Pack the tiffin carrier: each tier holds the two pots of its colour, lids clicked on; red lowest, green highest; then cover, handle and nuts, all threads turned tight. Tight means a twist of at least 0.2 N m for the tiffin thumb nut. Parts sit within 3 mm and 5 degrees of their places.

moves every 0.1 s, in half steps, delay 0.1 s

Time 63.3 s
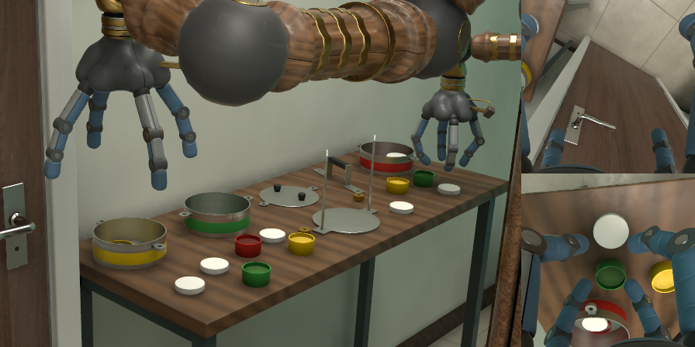C519 R620660761501600500400500503069t500456679i544500679m500545678r456500679e714577717 L452598552500600500556500417195t500610679i610500679m500390679r390500679e494539458

R506516490
R502504498500500500500
hold
hold
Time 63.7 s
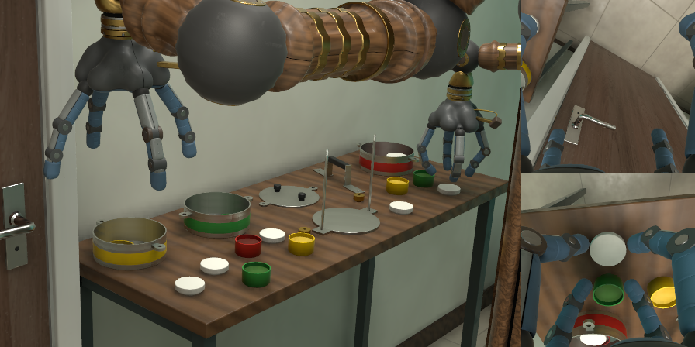C519 R622663758500600500400500503069t500456679i544500679m500545678r456499679e716579714 L452598553500600500556500417195t500610679i610500679m500390679r390500679e494539458

R504512498
R502528498
R502538498e494514500
R502542498t500503500i498500500m500498500r503501500e494496508
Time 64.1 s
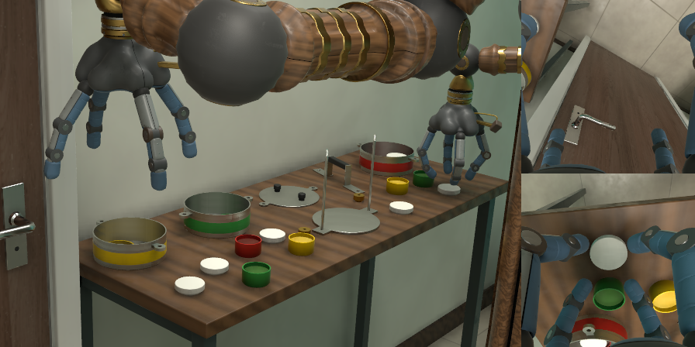C519 R623667758500600500400500503069t500456679i544500679m500545678r456499679e715580713 L452598553500600500556500417195t500610679i610500679m500390679r390500679e494539458

R502534498t500508500i492500500m500493500r508500500e494486512
R502520498t500512500i489500500m500489500r512500500e494484512
R500508498t500512500i488500500m500489500r512500500e496490508
Rt500507500i489500500m500489500r511500500
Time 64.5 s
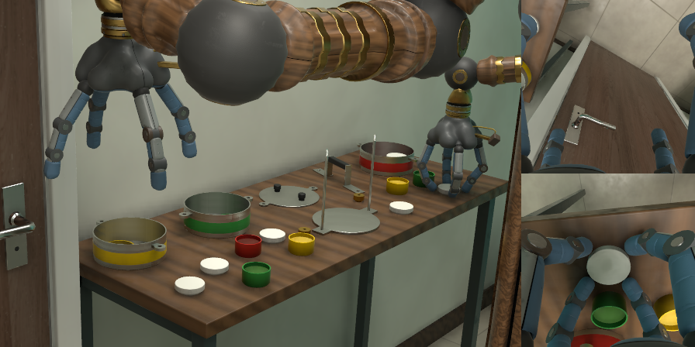C519 R623674758500600500400500503056t500463679i538500679m500539679r462500679e714579715 L452598553500600500556500417195t500610679i610500679m500390679r390500679e494539458

R502502498t500501499i499500499m500499499r502500499
R502504498498500500500t500512494i484500492m500484492r517500491
Rt500523487i469500482m500469482r532500481
Rt500529483i459500475m500459475r541500474
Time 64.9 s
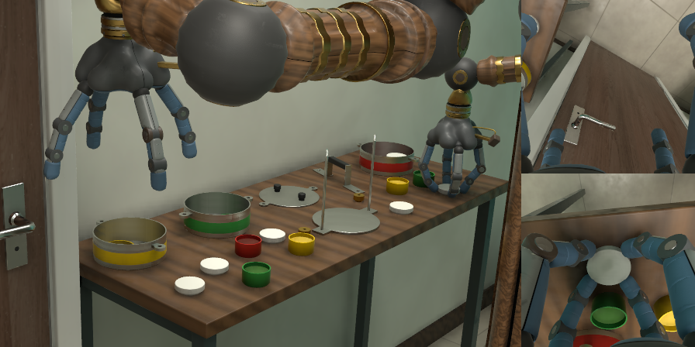C519 R623674758500600500400500503048t500467679i534500679m500535678r467500679e714578716 L452598552500600500556500417195t500610679i610500679m500390679r390500679e494539458

R502498500i460500475
R502482500e502470510
R498464502500502502500e499442522
R483444517500514502500e489448528
